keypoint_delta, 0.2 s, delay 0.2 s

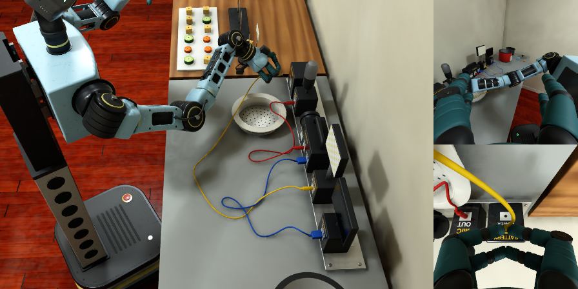R 213 1022 1173, 77 64 2, -3 0 100, 2, tips 19 -8 109, 19 10 109, -19 5 107, -19 -5 107. L -148 742 1221, 36 22 -91, -92 -11 -39, 112, tips 19 66 131, 19 -66 131, -19 -66 131, -19 66 131. Base. Camera 1981, 0 77 64, 100 0 0

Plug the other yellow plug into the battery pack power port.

R500501499500501505501501496t500507495i500489492m500492494r500508494 L500500500500500500500500500
